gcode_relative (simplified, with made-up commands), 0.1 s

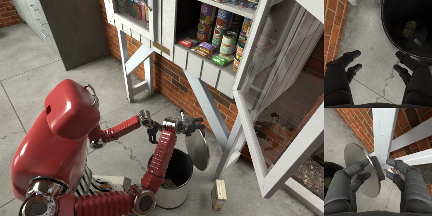R 680 278 675, 56 55 -62, 77 -8 63, 38, tips 18 -27 146, 18 27 146, -18 27 146, -18 -27 146. L 474 402 401, 37 12 -92, -41 -87 -28, 81, tips 19 48 147, 18 -48 147, -18 -48 147, -18 48 146. Camera 524 -444 1522, -3 71 -71, 100 5 1

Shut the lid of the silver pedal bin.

T1 G91 G1 X0.4 Y0.7 Z-0.1
T2 G91 G1 X-3.5 Y9.9 Z0.4 A0.1 B-0.4 C1.5 S81.4
